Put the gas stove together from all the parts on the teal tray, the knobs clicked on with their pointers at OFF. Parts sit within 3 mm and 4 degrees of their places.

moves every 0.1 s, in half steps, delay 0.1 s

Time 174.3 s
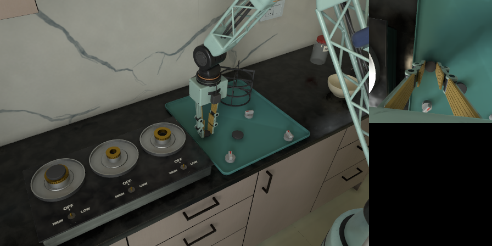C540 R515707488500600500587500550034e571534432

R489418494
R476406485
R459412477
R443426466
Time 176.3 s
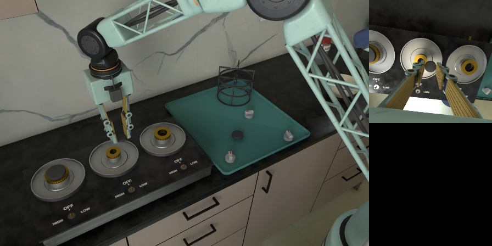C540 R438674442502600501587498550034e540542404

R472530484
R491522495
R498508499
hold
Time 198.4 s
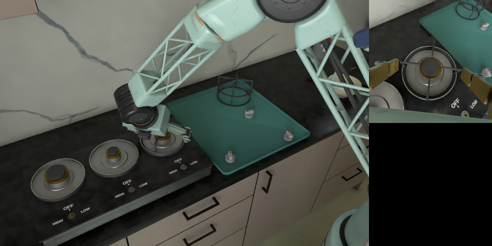C540 R473691462515582555596500474176e541539393

R508436506
R514426517499500502500
R537438543497500500500
R558464568494500501500
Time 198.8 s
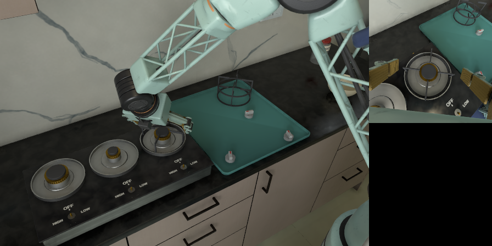C540 R475679463514582555597500474176e549533392

R567488582494500501500
R570494581496500502500
R570502581497500500500
R570502581497502500500
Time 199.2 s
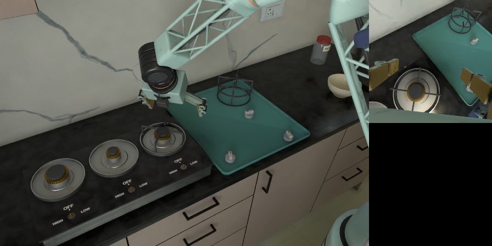C540 R488674479513585551597500475176e561528400

R572504580497502500500
R570506581497500500500
R570504581497500500500
R570502581497502500500
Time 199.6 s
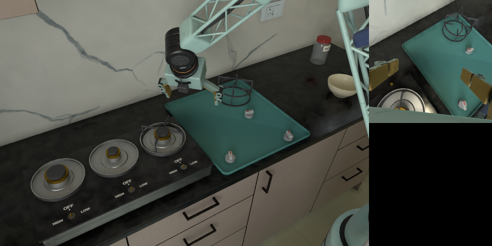C540 R503675497512587548597500474176e570526408

R570502581497502500500
R569504580497500500500
R569504580497500500500
R570504581497500500500
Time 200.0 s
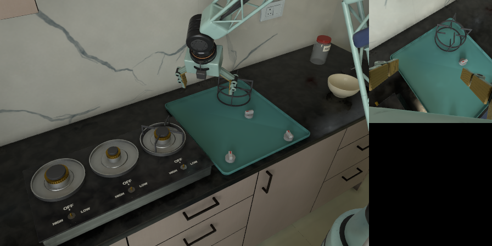C540 R519676515512589544597500474176e577526417

R570502581497500500500
R570502581497502500500
R569506580497502500500
R567510582497500500500
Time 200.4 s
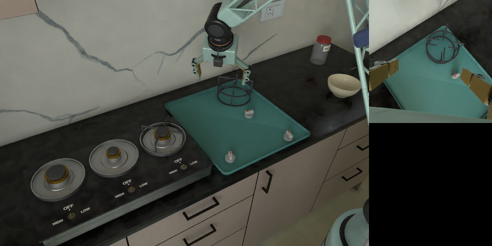C540 R534677532511591540597500474176e584527427

R564518576
R558528568500500500500
R538532545
R521534525
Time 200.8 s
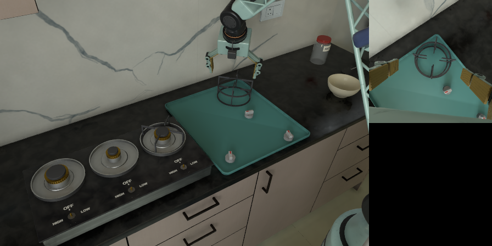C540 R548680549510592537597500474176e590530438

R505520507
hold
hold
hold
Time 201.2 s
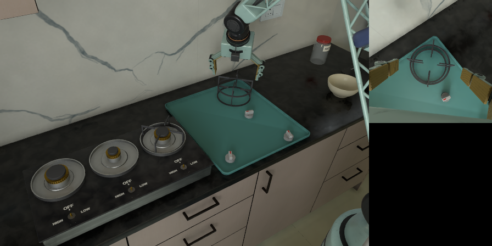C540 R551685552510592537597500474176e589532442

R501516506
R504530511
R504542517
R506540515
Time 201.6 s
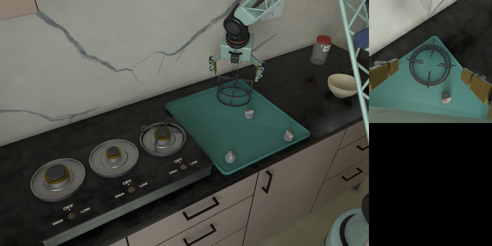C540 R551688553510592538597500474176e588534444

R504540517
R506536515
R502524510
R501516506
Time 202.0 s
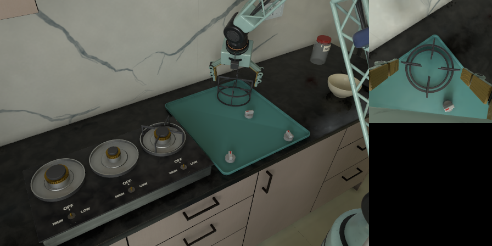C540 R552697557510592538597500474176e586538450

R500508503
hold
hold
R500498500500500500475
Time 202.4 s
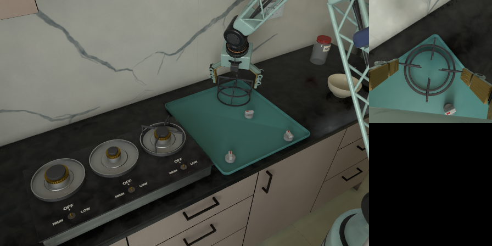C540 R552699557510592538597500474176e586539452

hold
hold
hold
hold
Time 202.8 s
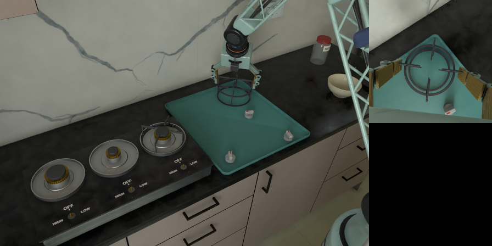C540 R552699557510592538597500474160e586539452

hold
hold
hold
R497482497
R491462492
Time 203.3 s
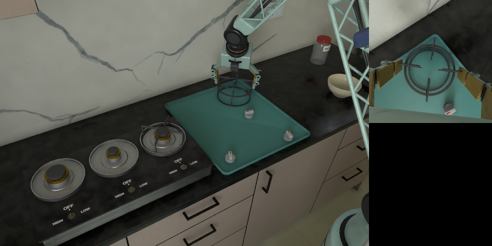C540 R552699557510592538597500474159e586539452

R473446473
R451446452
R437450435
R428460427
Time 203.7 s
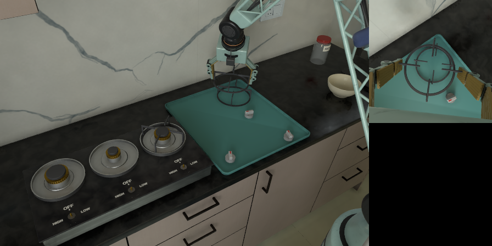C540 R545688550510592538597500474159e586534444

R423470426
R425472425
R425476425
R423476424
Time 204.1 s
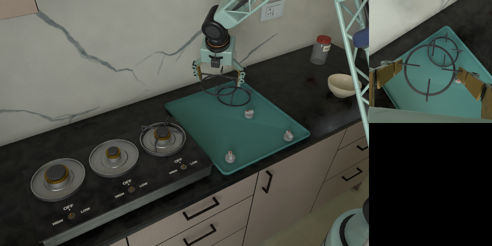C540 R529681534511591539597500474159e580530432

R420478424
R420480424
R423482424
R423484424
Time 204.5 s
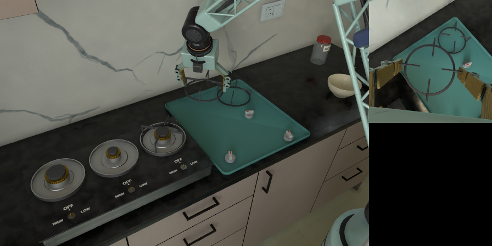C540 R512676517511592539596499474159e574529422

R422484422
R420486424
R422488422
R422490422
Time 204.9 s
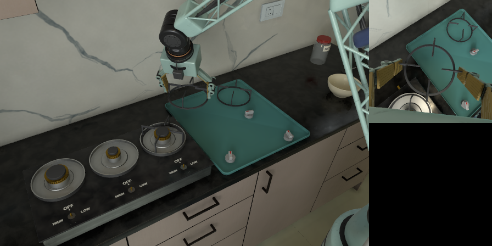C540 R495672500511592539596500474159e568529414

R419490423
R420492421
R422496422
R422496422
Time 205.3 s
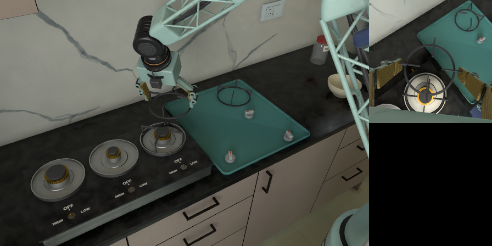C540 R478670483511592538596499474159e560531407

R420496424
R419498423
R420502421
R422502422
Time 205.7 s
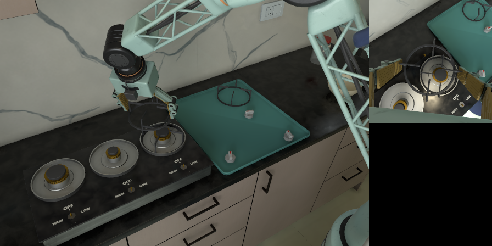C540 R461670466511592538596499474159e550534400

R420504424
R422504425
R422512425
R425522428
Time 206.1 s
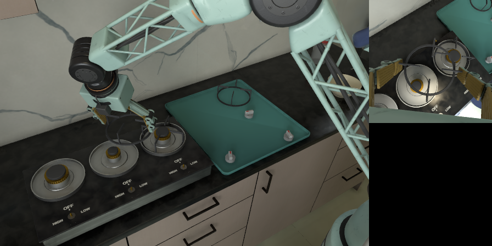C540 R443670450511592538596499474159e539540393

R439546442
R459566461
R481564482
R494548495
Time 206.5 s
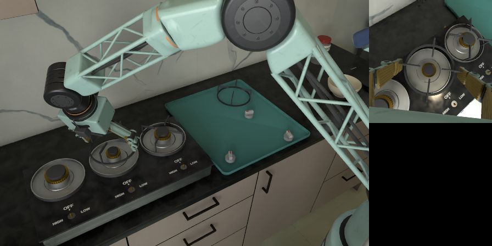C540 R432681438512592538596499474159e527549387

R502524501
R502510501
hold
hold
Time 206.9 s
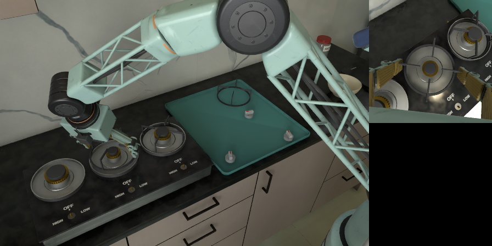C540 R432686438510592538597500474159e525551388

R500504500493500502500
R500510500487500503500
R500512503
R500514503496500502500
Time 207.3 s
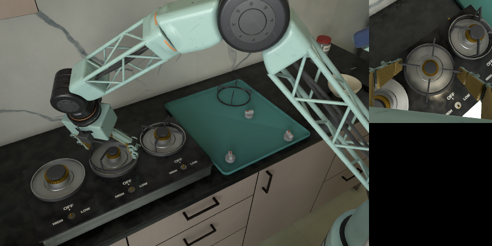C540 R432687438509594533597500474159e525551389

R502512501
R502508504
R500508503506500499500
R500510500510500498500
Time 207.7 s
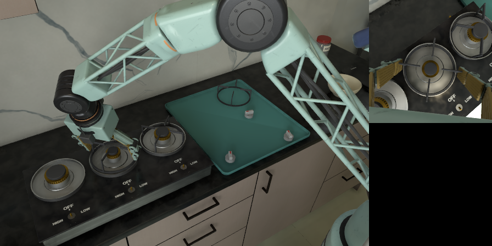C540 R432690439508594533597500474159e525551391

R499510494
R500506497507500498500
R500502500
hold
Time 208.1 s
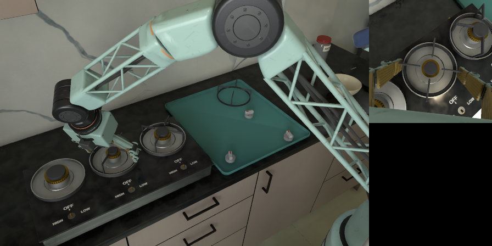C540 R432692438510592538597500474159e523553388

hold
R500502500500500500516
R500500500
hold
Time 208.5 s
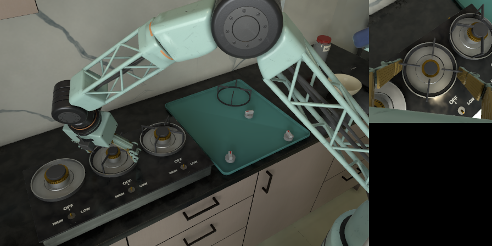C540 R432692438510592538597500474162e523553388

hold
hold
hold
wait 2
R500482500
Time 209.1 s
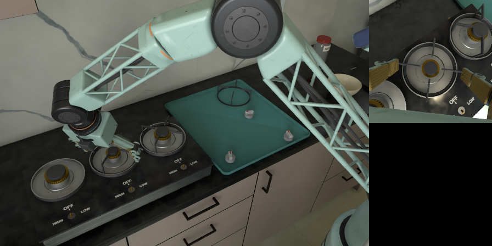C540 R432692438510592538597500474176e523553388

R502462501
R509436505
R516426516
R541442539
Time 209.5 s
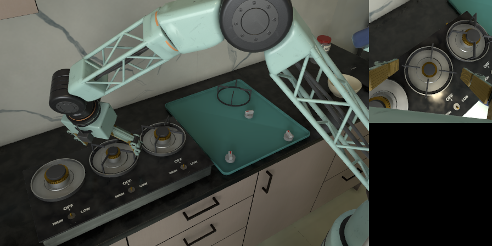C540 R433682439510592538597500474176e526550388

R563470562
R575494575
R577502574
R577508574
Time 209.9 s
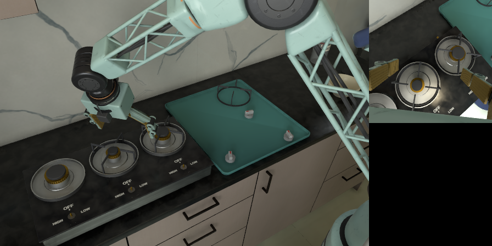C540 R447676452509592538597501474176e537542393

R578510572
R577510574
R577508574
R577510574
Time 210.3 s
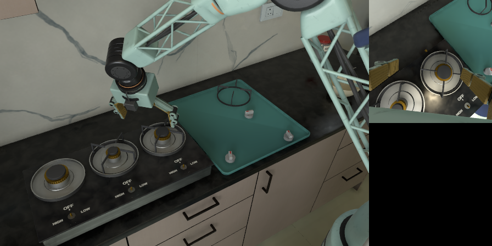C540 R463678468509592538597501474176e547537400

R578510572
R577510574
R577510574
R575510572
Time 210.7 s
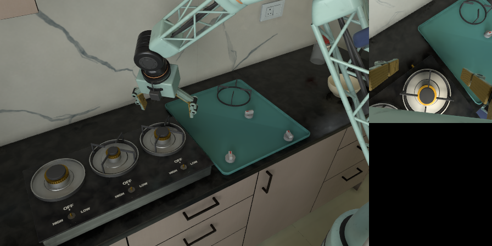C540 R480681485509592537597500474176e555533408

R575510572
R577510574
R577510574
R576510571
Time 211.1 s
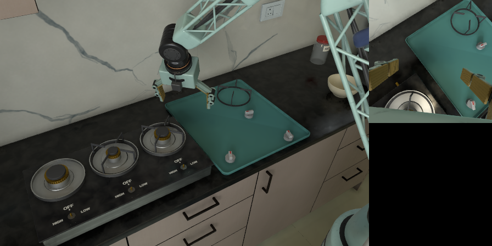C540 R497683501509592537597500474176e564531415

R575510572
R577508574
R577510574
R575510572
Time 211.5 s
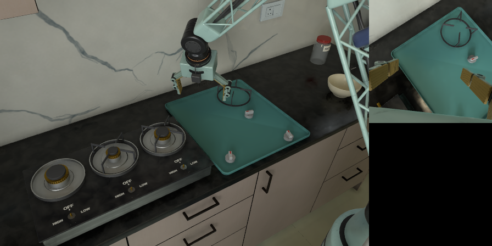C540 R516686518509592537597500474176e573531426

R575510572
R577510574
R577510574
R575512575
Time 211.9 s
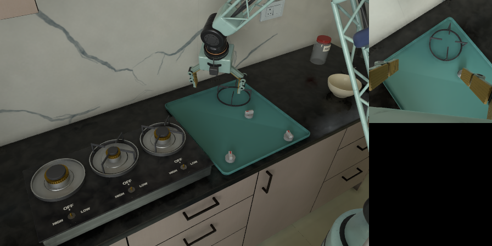C540 R531688532510592537597500474176e578531432

R575514572
R570524569
R561534561
R541536542
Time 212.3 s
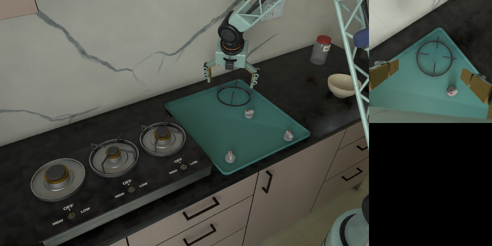C540 R547692548510593537597500474176e585534442

R520534519
R505520507
hold
hold
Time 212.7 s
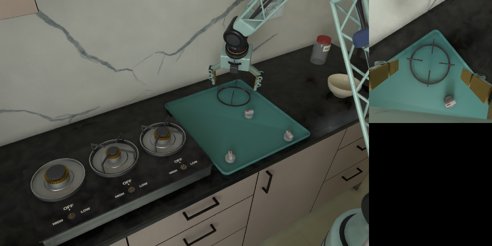C540 R551698552510592537597500474176e586537448

hold
R501516506
R503532513
R503542518
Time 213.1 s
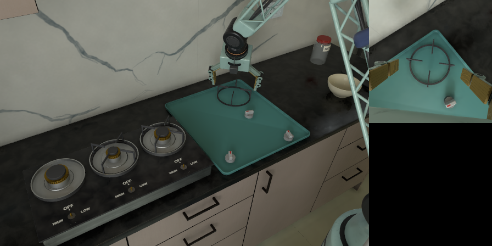C540 R551700553510592538597500474176e585538449

R504542517
R504540517
R504536514
R502524510
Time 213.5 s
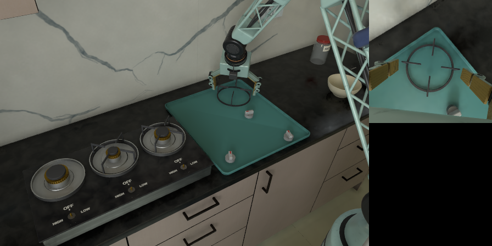C540 R552709556511592537597500474176e583543455

R502516507
hold
R500502500
hold
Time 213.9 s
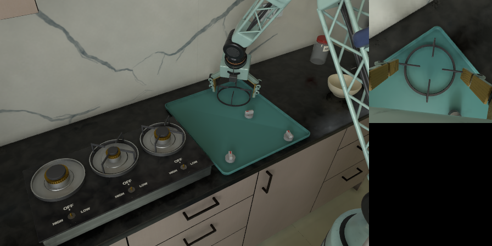C540 R552712558510592538597500474176e582545458

R500500500500500500475
hold
hold
hold
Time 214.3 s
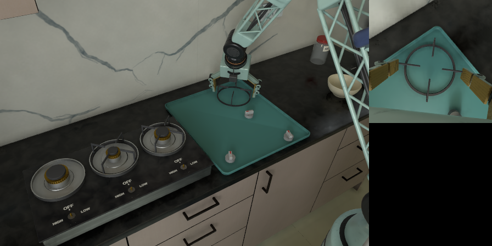C540 R552712557510592538597500474166e582545458

hold
hold
hold
hold
R500482500
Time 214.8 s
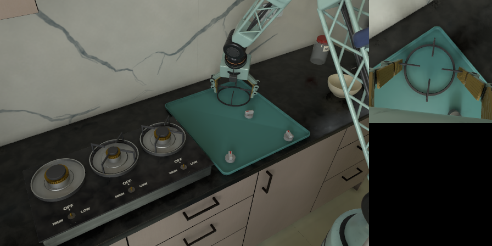C540 R552712557510592538597500474160e582545458

R497460497
R489434488
R475420480
R460414464
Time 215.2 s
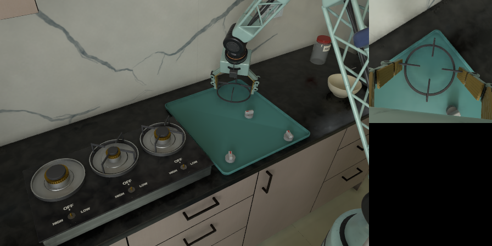C540 R551704557510592538597500474159e584541454

R446424453
R433438442
R427450437
R424460435
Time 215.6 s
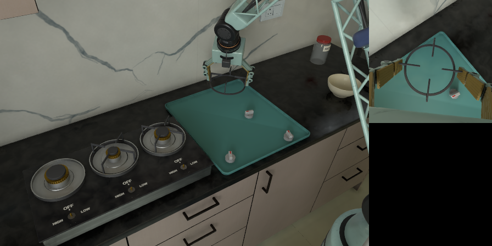C540 R540688547510592538597500474159e583534441

R422468431
R421474429
R421478429
R420480431
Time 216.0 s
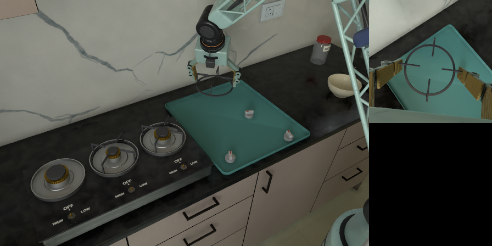C540 R524680532511592539596500474159e577531430

R418482430
R416484428
R419486428
R419488428
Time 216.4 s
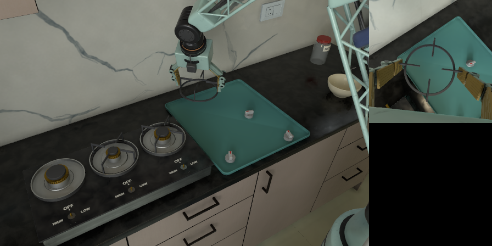C540 R506676517511592539596499473159e570530422

R419488428
R418488430
R418490430
R418492427
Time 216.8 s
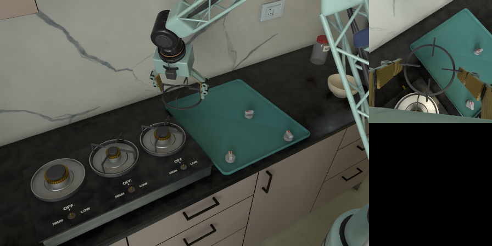C540 R486673499511592538596499474159e560532413

R416492428
R416492428
R418494430
R421494429
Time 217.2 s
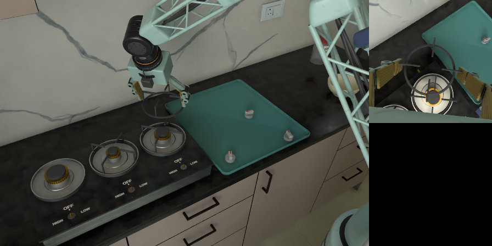C540 R471671485511592538596499473159e553534408

R418496430
R418496430
R418498430
R419498428
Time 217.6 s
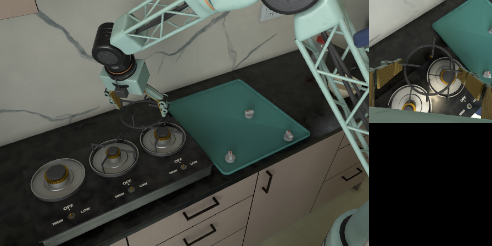C540 R453670470511592538596499473159e543539401

R419498428
R418500430
R418500430
R418502430
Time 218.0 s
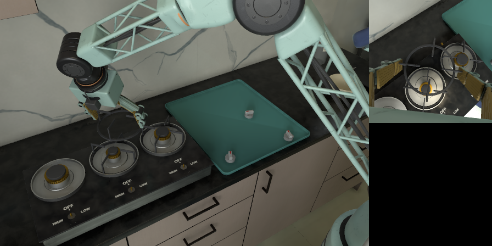C540 R435669454511592538596499473159e531546395

R421502429
R419502428
R419502428
R418506430500498503500
